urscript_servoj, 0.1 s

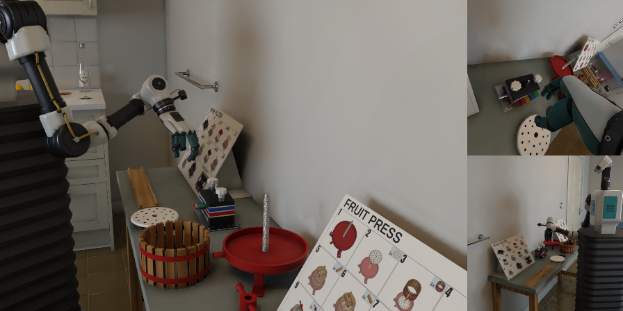R joints 5 14 107 -24 -107 77, 372 -402 205, 0 0 -100, 7 -100 0, 44, tips 15 17 125, 24 76 126, 6 77 125, -10 40 66, -21 39 59. Torso joints 447. Base. Camera -539 -1436 596, 71 65 -27, 68 -74 1
servoj([0.0842, 0.2441, 1.8690, -0.4233, -1.8671, 1.3464])
rq_move(137)
set_thumb([0.015, 0.017, 0.125])
set_index([0.024, 0.076, 0.126])
set_middle([0.006, 0.077, 0.125])
set_ring([-0.010, 0.040, 0.066])
set_little([-0.021, 0.039, 0.059])
set_torso([0.447])
set_base([0.000, 0.000, 0.0000])

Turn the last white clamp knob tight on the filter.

halt
